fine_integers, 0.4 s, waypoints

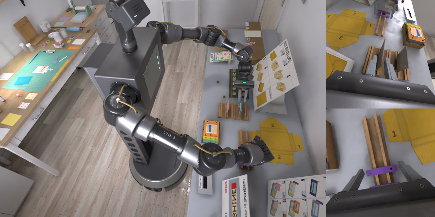R 624 -134 28, -1 42 -91, 100 2 0, 98. L 597 206 90, 2 -77 -64, -100 -2 -1, 22. Base. Camera 397 -610 1018, -24 57 -79, 96 24 -12
62399,-13404,2838,-19589,-19952,-4340,9811,59701,20554,9029,17170,-16925,8122,2156,0,0,0

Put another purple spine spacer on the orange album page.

62410,-13370,2837,-19590,-19851,-4404,8111,59701,20554,9029,17221,-16898,8019,0,1,0,9
